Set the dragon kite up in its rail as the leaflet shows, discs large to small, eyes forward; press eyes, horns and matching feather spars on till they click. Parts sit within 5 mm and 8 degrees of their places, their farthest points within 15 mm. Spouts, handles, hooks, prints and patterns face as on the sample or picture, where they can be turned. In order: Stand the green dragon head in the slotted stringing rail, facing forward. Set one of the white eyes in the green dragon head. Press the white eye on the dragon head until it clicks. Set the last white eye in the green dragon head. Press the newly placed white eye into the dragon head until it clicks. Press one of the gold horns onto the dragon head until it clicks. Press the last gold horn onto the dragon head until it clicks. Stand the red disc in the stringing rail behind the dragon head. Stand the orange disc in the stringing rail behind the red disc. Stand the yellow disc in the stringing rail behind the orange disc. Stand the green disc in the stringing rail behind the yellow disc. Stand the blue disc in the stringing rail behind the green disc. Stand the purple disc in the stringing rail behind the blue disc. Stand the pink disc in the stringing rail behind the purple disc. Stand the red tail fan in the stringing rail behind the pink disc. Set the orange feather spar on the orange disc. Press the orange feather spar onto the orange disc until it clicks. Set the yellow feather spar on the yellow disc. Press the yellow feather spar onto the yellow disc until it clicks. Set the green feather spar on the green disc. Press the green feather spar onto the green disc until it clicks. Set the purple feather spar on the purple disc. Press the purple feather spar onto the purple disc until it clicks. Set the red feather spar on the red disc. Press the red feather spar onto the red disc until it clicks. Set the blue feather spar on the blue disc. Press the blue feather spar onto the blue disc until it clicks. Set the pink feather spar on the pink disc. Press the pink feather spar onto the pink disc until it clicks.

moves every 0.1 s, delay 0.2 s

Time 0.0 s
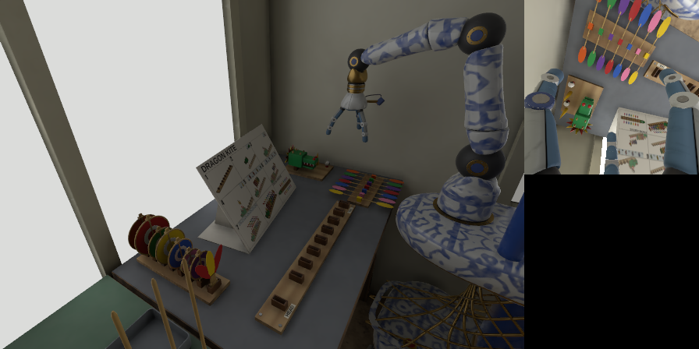C528 R581591501500600499437499422142t500418647i571541647m429541647e638510446

hold
R500498500
R500493500e500493500
R500486500e500485500
R500480500e500479500
R500476500e500479500
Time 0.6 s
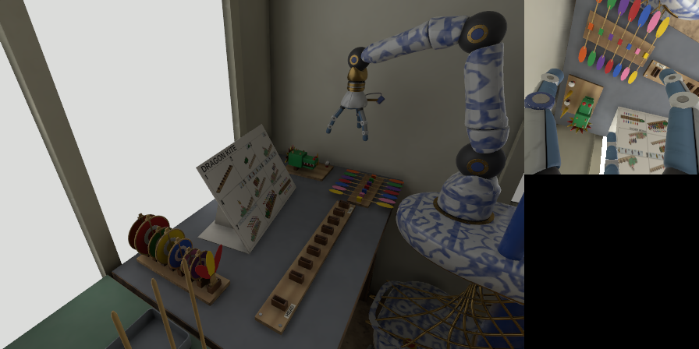C528 R581589501500600499437499422142t500418647i571541647m429541647e638509446

R500473500e501479499
R500476500e500479500
R500480500e500479500
R500479500e500479500
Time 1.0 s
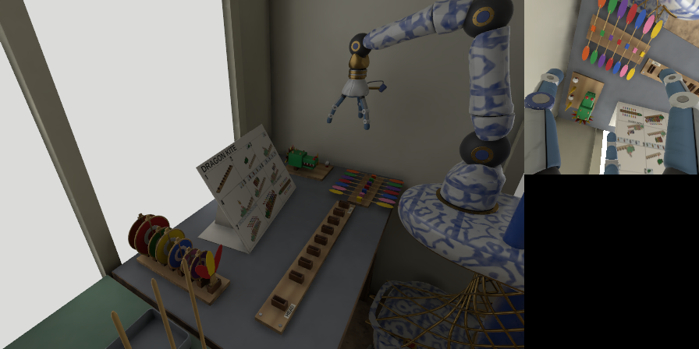C528 R581579501500600499437499422142t500418647i571541647m429541647e639500446

R501478500e500479500
R500478500e500479500
R500480500e500479500
R500480500e500479500
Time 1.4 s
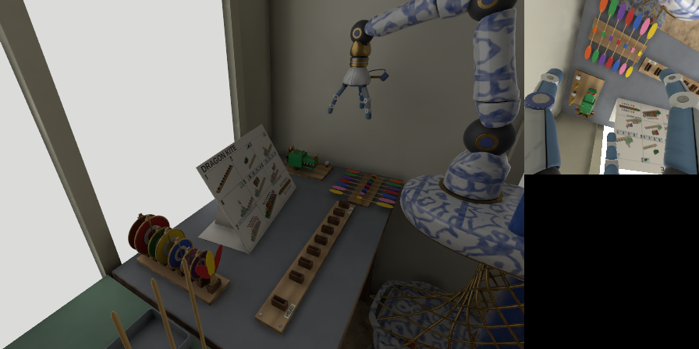C528 R581569501500600499437499422142t500418647i571541647m429541647e639491446

R500479500e500479500
R500480500e500479500
R500481500e500479501
R500485500e499479501
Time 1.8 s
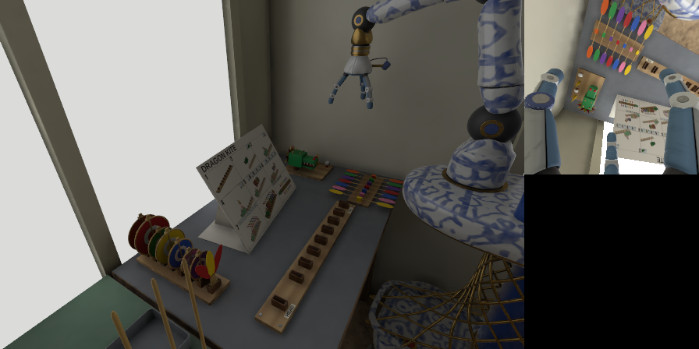C528 R581561501500600499437499422142t500418647i571541647m429541647e639482446

R500491501e499486501
R500497500
hold
hold
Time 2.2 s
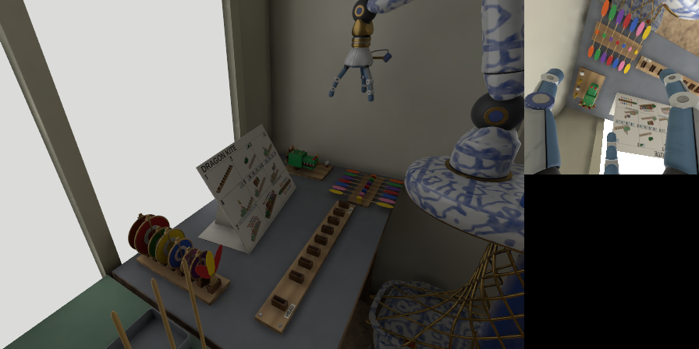C528 R581556501500600499437499422142t500418647i571541647m429541647e638474446

hold
hold
B502502500
B507511500
B516523500
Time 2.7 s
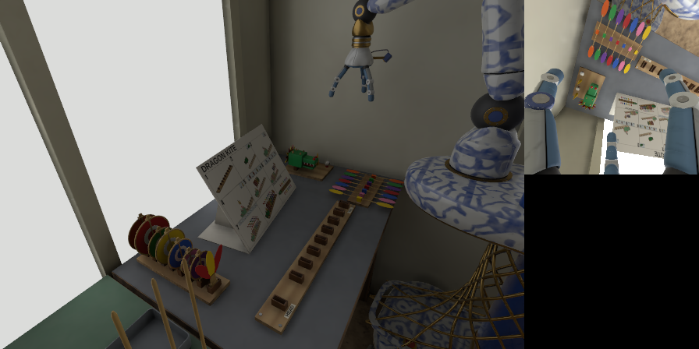C528 R581556501500600499437499422142t500418647i571541647m429541647e638474446

B524535500
B530543500
B532547499
B532547499
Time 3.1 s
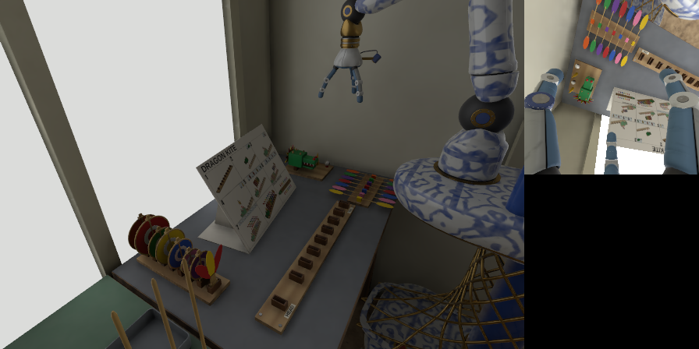C528 R568556497500600499437499422142t500418647i571541647m429541647e628474443

B530543500
B525536500
B519527500
B510514500
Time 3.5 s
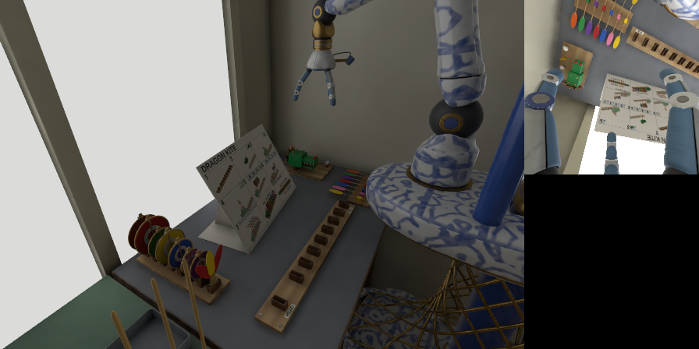C528 R546556491500600499437499422142t500418647i571541647m429541647e605474436

hold
hold
hold
hold
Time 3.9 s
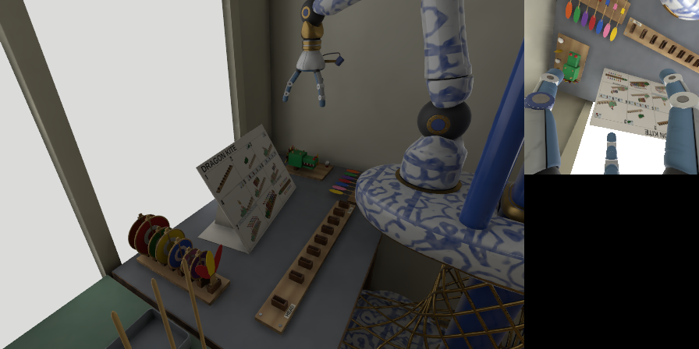C528 R539556489500600499437499423142t500418647i571541647m429541647e596474434

hold
hold
R500504505t500503500i497499500m503498500
R499509511t500509500i493496500m507496500
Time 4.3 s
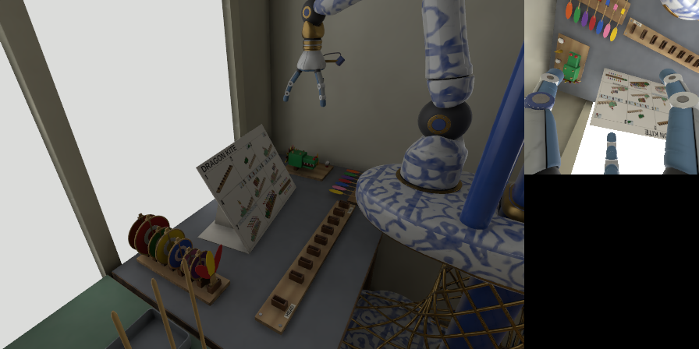C528 R540555489500600499437499423142t500418647i571541647m429541647e597474434

R498518518t500512500i490494500m510494500
R498527524t500510500i491494500m509495500
R498533528t500508500i491495500m509495500
R498535530501502500500t500506500i491495500m509495500
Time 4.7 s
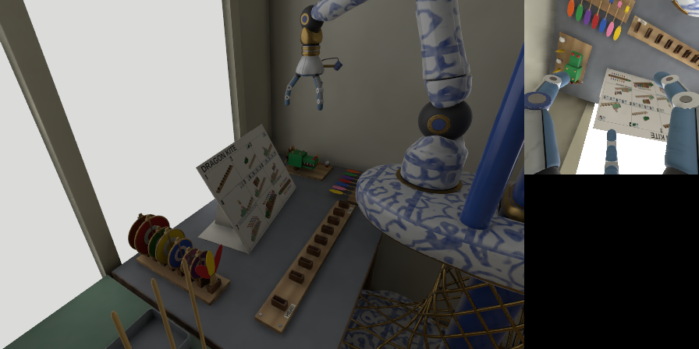C528 R539561495500600499437499422127t500429647i562536647m438536647e594475437

R498535529501505501500t500505500i491495500m509495500
R498536530501508501500t500506500i491495500m509495500
R498535530501509501500t500507500i491495500m509495500
R498534530501510501500t500508500i492495500m508495500
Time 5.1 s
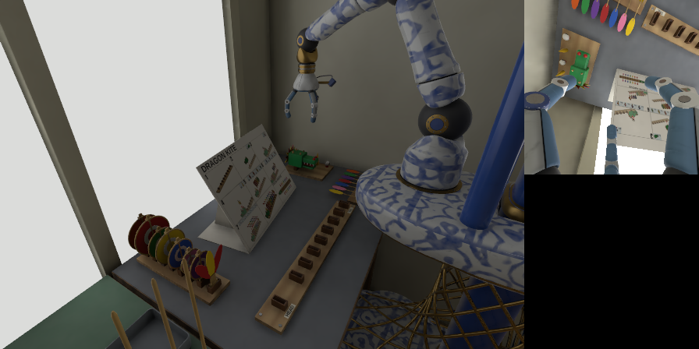C528 R538576507500600499433499426106t500437647i552530647m448530647e586481448

R498535529501510501500t500508500i497498500m503498500
R498535529502510501500t500508500i497498500m503498500
R498535530502510501500t500501500i493496499m507496499
R498535530501510502500t500518497i471483492m529483492
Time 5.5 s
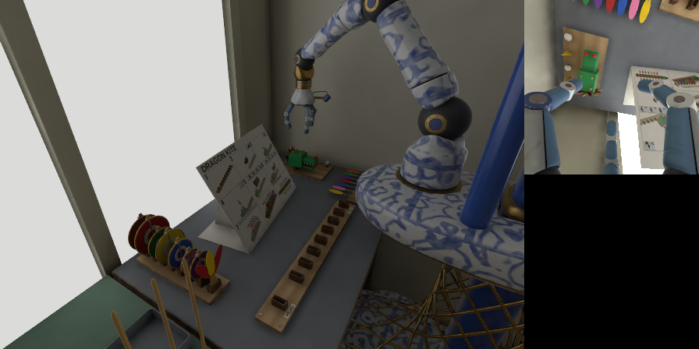C528 R537592520499600500423499436088t500446647i544525647m456525647e579489459

R499536529501510502500t500500499i500500499m500500499
R499535527501509501500t500501500i507504501m493504501
R499532523501508501500t500494501i515509503m485509503
R499528517501505501500
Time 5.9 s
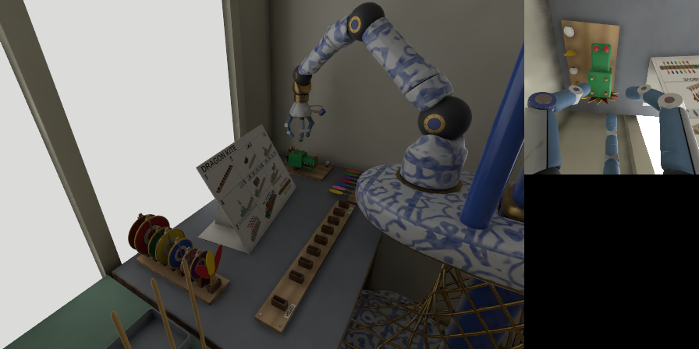C528 R537607533498600501415498448062t500455646i531518645m469518645e573500470

R500521510501503501500
R500513504
R500506501501500500500
hold
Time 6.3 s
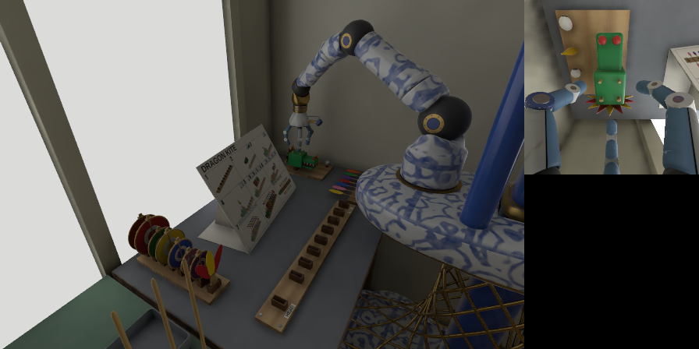C528 R537618539497600501411498454081t500451647i542524647m458524647e571510478

hold
hold
hold
R498506502
R497513504499500500500
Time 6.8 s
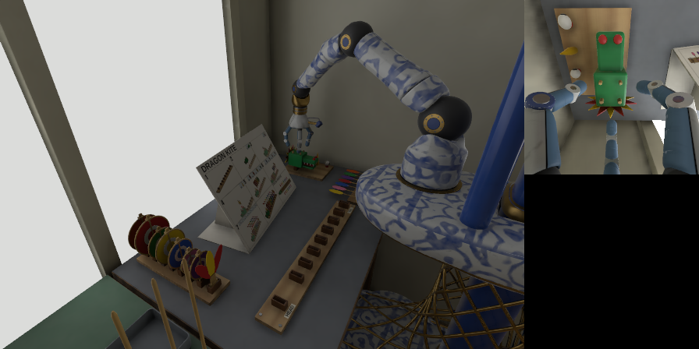C528 R537619539497600502411498454081t500451647i542524647m458524647e570511478

R498518503
R500518501
R500516499
R500513500
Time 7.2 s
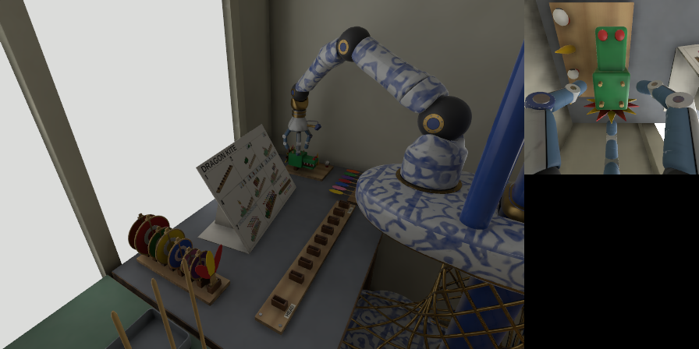C528 R536624540497600501411498454081t500451647i542524647m458524647e570515480

R500508500
hold
hold
Rt500503500i498499500m502499500
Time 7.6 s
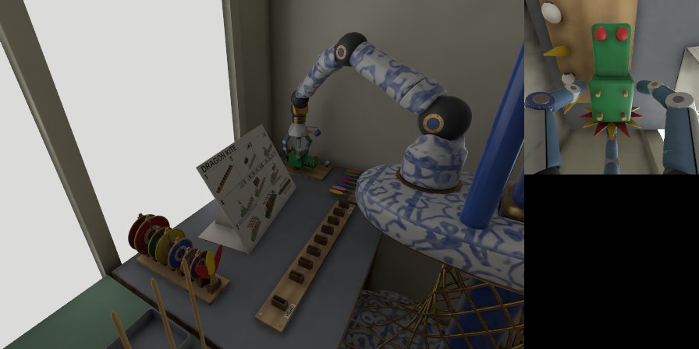C528 R536629540497600501411498454081t500451647i542524647m458524647e569518482

Rt500505500i496497500m504497500
Rt500505500
Rt500505500i496497500m504497500
Rt500505500i495498500m505498500
Rt500505500i495498500m505498500
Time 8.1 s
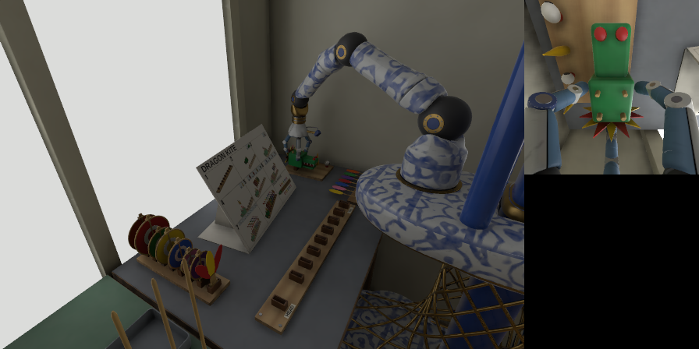C528 R536629540497600501411498454074t500455647i539522647m461522647e569518482

Rt500505500i495498500m505498500
Rt500500499i500499500m504497500
Rt500499500m501499500
Rt500505499i494496499m505497499
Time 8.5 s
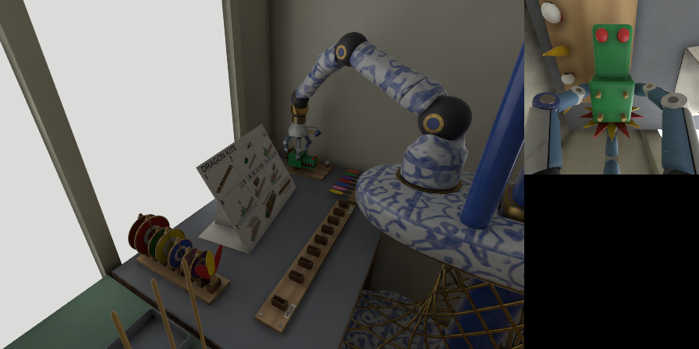C528 R536629540497600501411498454065t500460647i535521647m466520647e569518482

Rt500511498i488493497m509495497
Rt500514497i484491496m514492496
R500499500
R498496501499500499500
R497493502498500497500i486490496m511493497
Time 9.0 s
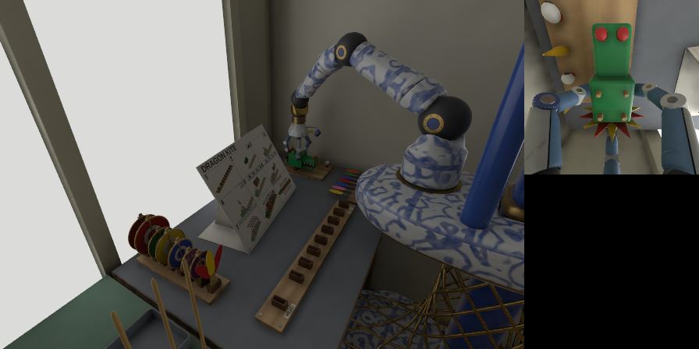C528 R536629540497600501411498454061t500461646i534521647m468519646e569518482

R498490501498500497500i487489496
R499488500e496497496
R500487500
R500489500
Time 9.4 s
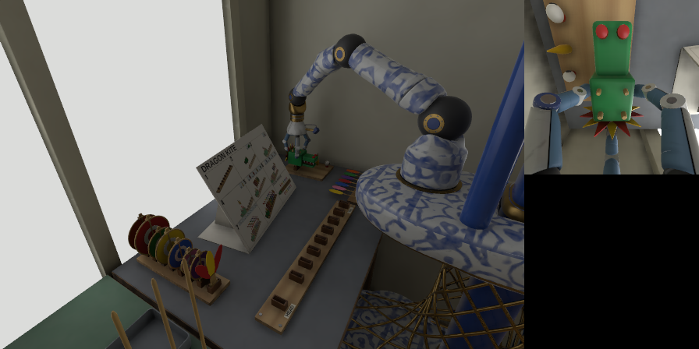C528 R535627540500600499411500454059t500461646i533521647m470517646e568519481

R501493500i488488496
hold
R500500500
hold
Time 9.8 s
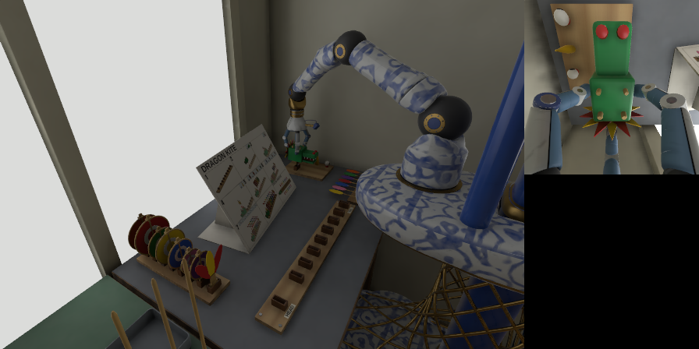C528 R535623540500600499411500454059t500461646i533521647m470517646e568517480

R500499499
R503497495
R505494488
R508492475
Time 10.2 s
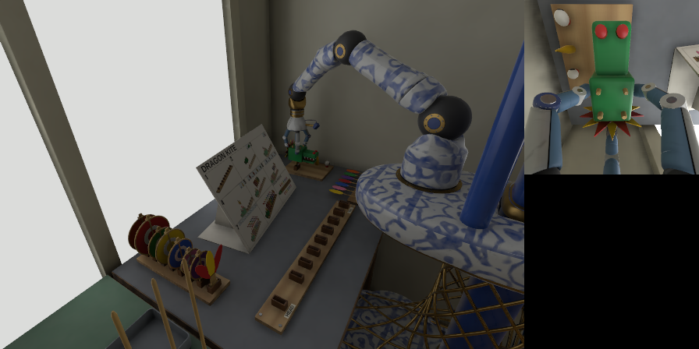C528 R535623540500600499411500454059t500461646i533520647m470517646e568517480

R510491462i488487495m509494497
R510491452
R507492448499502500500
R502494445499507500500
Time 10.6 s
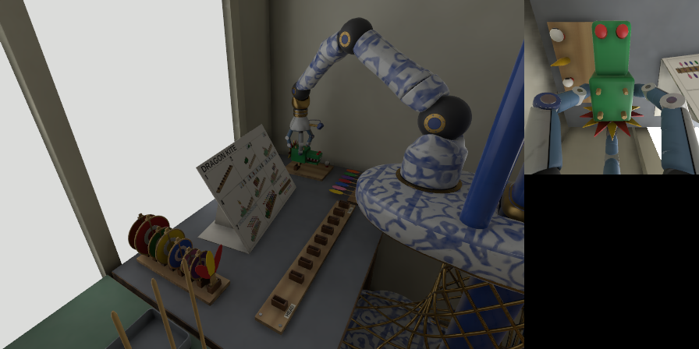C528 R538620530500600499411500454059t500461646i534520647m470517646e569507474

R499495444499512499500
R496497444499515499500
R493498444499516500500
R489499445499517500500i488488496m507495498
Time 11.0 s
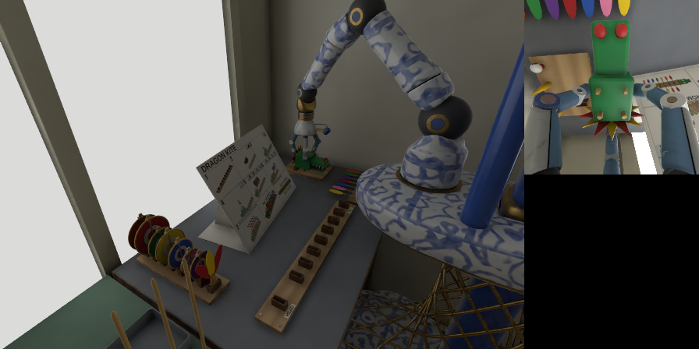C528 R540617507500600499407500462059t500461646i534520646m471517646e570495461

R488499446499517500500e492491465
R486500445499517500500e492493465
R484500445499517500500
R482500447499516500500
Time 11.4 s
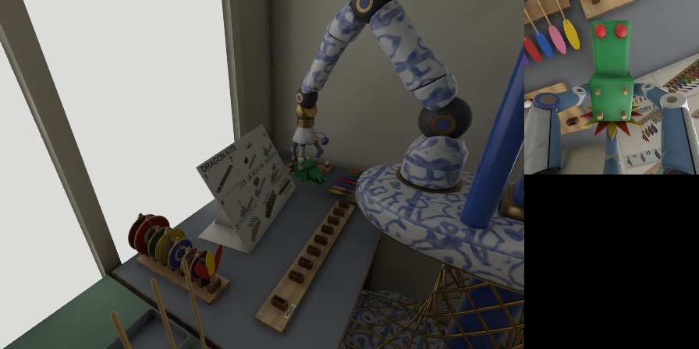C528 R536616484500600499401500486059t500461646i534520646m471517646e568489446

R481501448499516500500
R481501447499517500500
R480501447499517500500
R480501449499517500500
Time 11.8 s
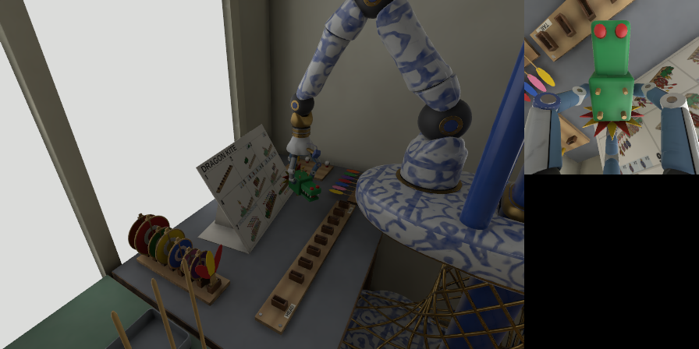C528 R529617461500600499401500511059t500461646i534520646m471517646e565487432

R479501449499517500500
R479501449499516500500i488487496m506495498
R478501448500517500500
R478502449500517500500e495509463
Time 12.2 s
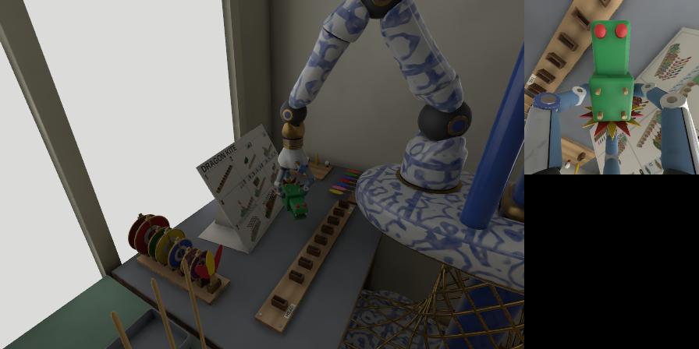C528 R520617438500600499407500536059t500461646i534520646m471517646e562488418

R478502448499517501500e496511464
R479501448499517501500
R480500448499516500500
R480501448499516500500i489487496m505495499
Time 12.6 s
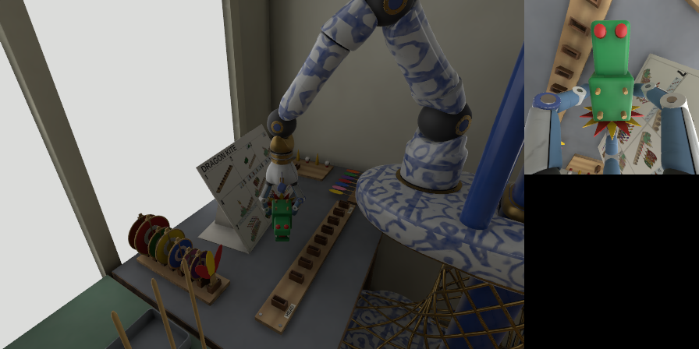C528 R510618416500600499419500558059t500461646i534519646m470517646e560492403

R481501448499517500500
R483501447499517501500
R485501448500516501500
R488502452499514500500
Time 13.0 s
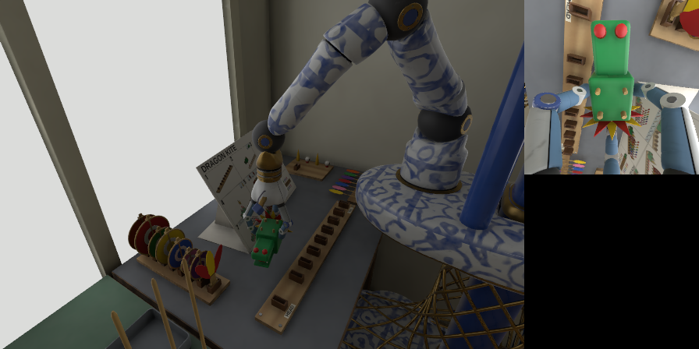C528 R502619393500600499435501576059t500461646i534519646m470517646e559498389

R491503459499510500500
R494505472499505501500
R497506483
hold
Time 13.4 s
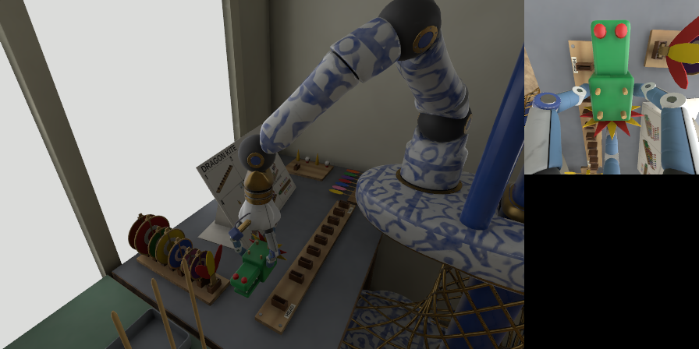C528 R496620373500600499452501588059t500461646i534519646m470517646e560505377

R500501499500500500500
hold
hold
R507499496
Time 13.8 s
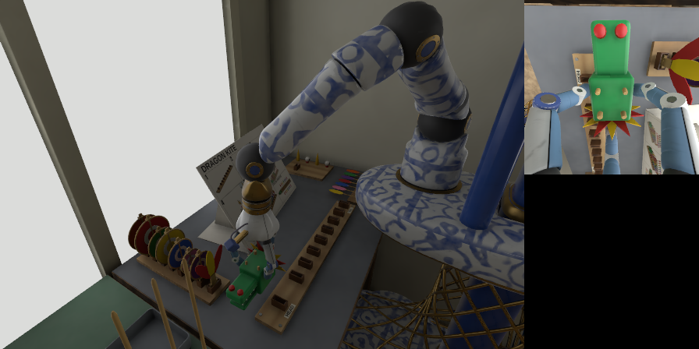C528 R496621368499600498453501588059t500461646i534519646m470517646e559507375

R515499492500501500500
R520499488e515493491
R521500487500501500500
R520500488
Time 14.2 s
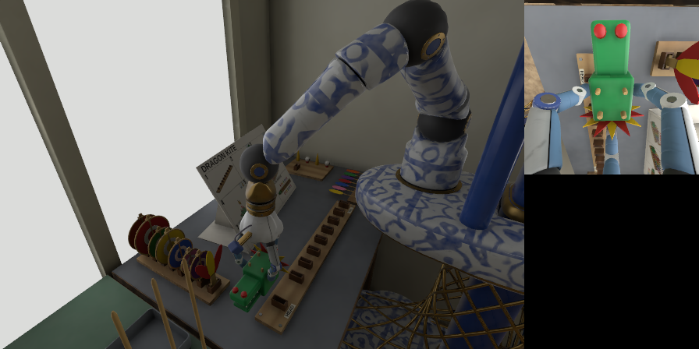C528 R499621367499600498454501589059t500461646i534519646m470517646e561506374

R516501490
R509506495
R503511498
R500513500
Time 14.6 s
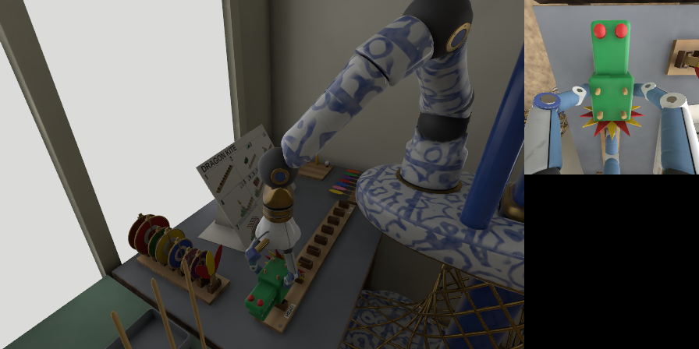C528 R507622362499600499455501589059t500461646i534519646m470517646e567504371

R500513500
R501512500
R500510500
hold
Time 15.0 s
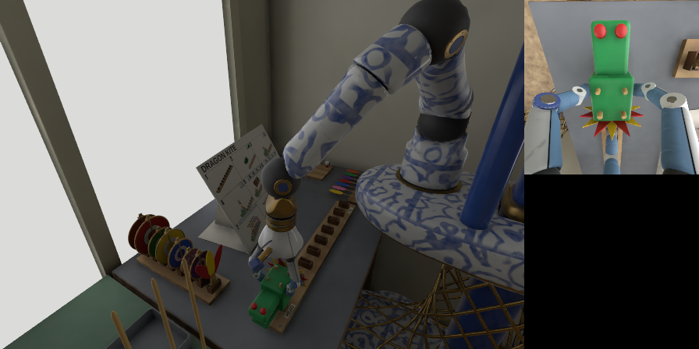C528 R508627361499600499455501589059t500461646i534519646m470517646e565506370

R500502500
hold
hold
Rt500509498i491491497m503496499
Rt500503499i497497499m501499499
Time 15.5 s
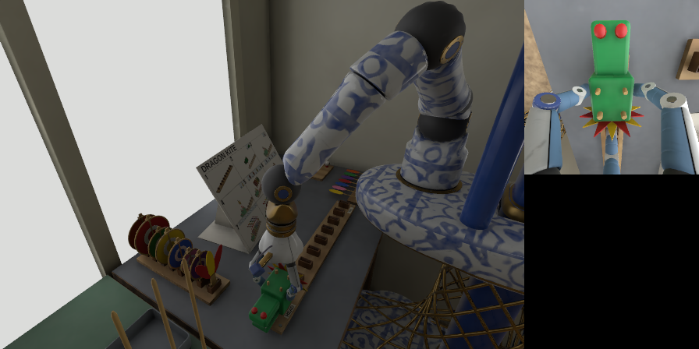C528 R508629361499600499455501589059t500461646i534519646m470517646e564508370

Rt500499500i501500500m499500500
Rt500499500i501500500m499501500
Rt500498500i501500500m498501500
Rt500498500i502501500m498502500
Rt500495500i505502500m494504500
Rt500492500i509505500m490506500
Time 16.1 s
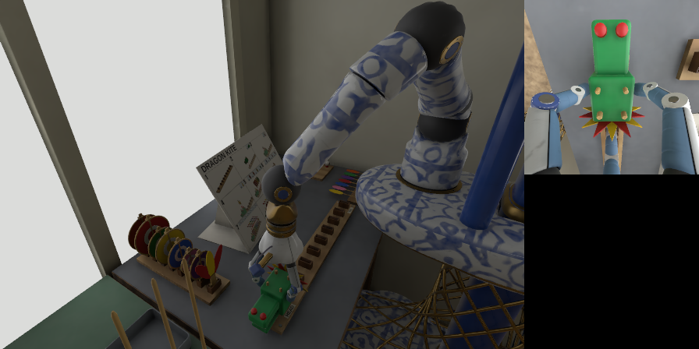C528 R508630361499600499455501589063t500458647i536521646m469517646e564508370

Rt500494500i506503500
Rt500497500i503502500
R500498500
R500490501
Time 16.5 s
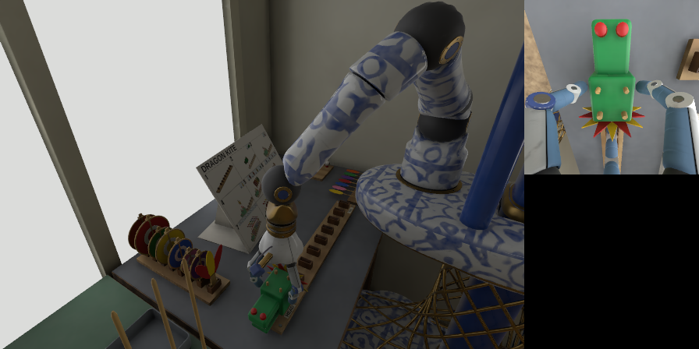C528 R508630361499600499455501589079t500451647i543524646m461523646e564508370

R500481501
R500475500
R501475501t500503500i497499500m502499500
R502480504t500509500i493496500m507496500
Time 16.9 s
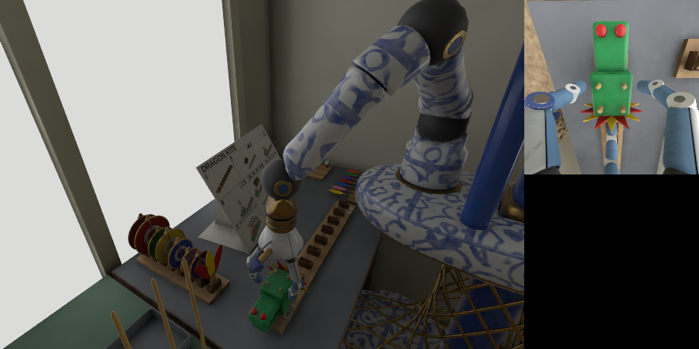C528 R508626361499600498455501589082t500451647i543525646m458524646e566505370

R505488511500499500500t500512500i490494500m510494500
R509493523500498500500t500512500i490494500m510494500
R514494536501496500500t500512500i490494500m510494500
R519495546501495500500t500512500i490494500m510495500e506481521
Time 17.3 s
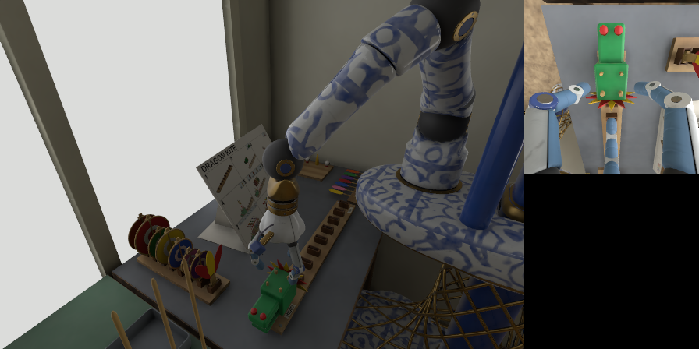C528 R509617363499600498454501589068t500459647i537522646m464521646e569500373

R521497550500494500500t500511500i490494500m510495500e504482524
R520500552500494499500t500505500i491495500m505497500
R520501553501494499500t500504500i496498500m504498500
R520502554501494499500m501499500
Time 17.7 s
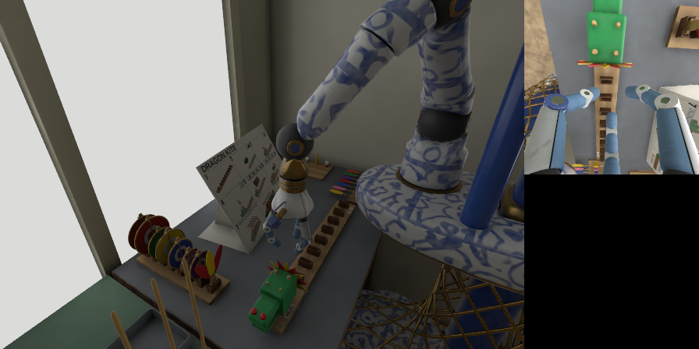C528 R516615381498600498448501585041t500473647i526515647m475515646e571492383

R519503552501494500500t500506498i495497498m506497498
R519504552501494500500t500501500i499500500m499500500
R519504554501494499500t500504499i495497498m504497499
R519505553501494499500t500498501i501500501m500500501
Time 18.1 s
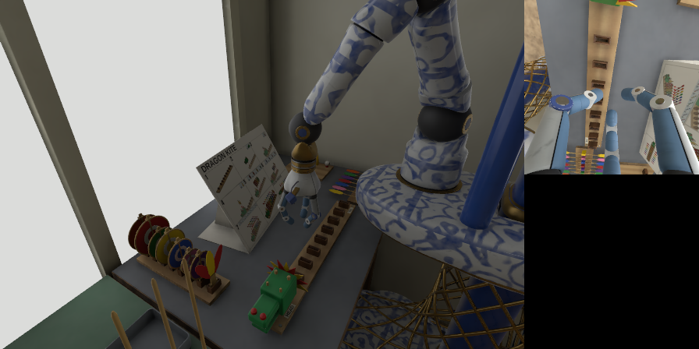C528 R524616404499600498441500580031t500478646i521512646m479512646e571486396

R518506554501494500500m500500501
R518506554501494500500i502501501
R518506554501494499500
R518506553501493499500t500499500
